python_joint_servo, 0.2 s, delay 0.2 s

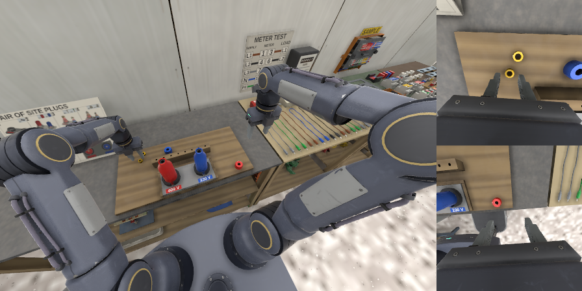R joints -6 0 -9 101 -21 78 1, 370 -312 249, 0 0 -100, 0 -100 0, 63. L joints -6 47 -10 76 -15 58 4, 572 221 59, 0 0 -100, -6 -100 0, 36. Torso joints 530. Base. Camera 44 -26 677, 58 -21 -78, -34 -94 0
right.servo_j([-0.097, 0.007, -0.153, 1.770, -0.358, 1.357, 0.015])
right.gripper.move(0.063)
left.servo_j([-0.112, 0.822, -0.182, 1.318, -0.255, 1.016, 0.064])
left.gripper.move(0.036)
torso.move(0.530)
base.move(0.000, 0.000, 0.000)

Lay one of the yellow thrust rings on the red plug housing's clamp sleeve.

right.servo_j([-0.097, 0.008, -0.153, 1.769, -0.358, 1.358, 0.015])
left.servo_j([-0.111, 0.836, -0.184, 1.315, -0.253, 1.008, 0.073])
